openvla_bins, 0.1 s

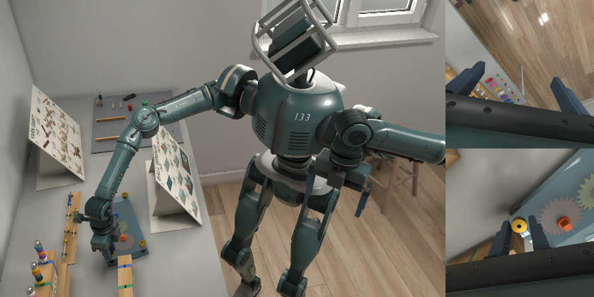R -365 335 1315, -1 77 63, 11 -63 77, 30. L 258 120 946, -2 78 63, 84 35 -41, 110. Base. Camera 1932, 2 -78 -63

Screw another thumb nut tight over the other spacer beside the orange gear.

128 128 128 127 95 101 69 128 128 128 128 128 128 255 128 128 128
